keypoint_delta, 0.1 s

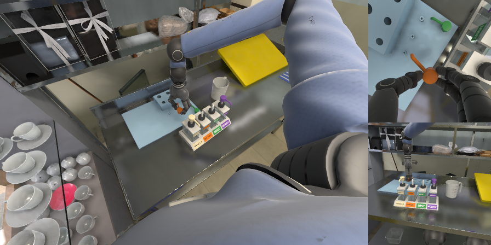R -29 647 583, 0 100 0, 87 0 -49, 27, tips 0 -26 176, 15 23 178, -15 24 178. Head -24 53. Camera 808, 0 80 59, 100 0 0

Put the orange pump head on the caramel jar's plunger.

R502488499517499497485499502t500507498i500493498m500494498 E500500
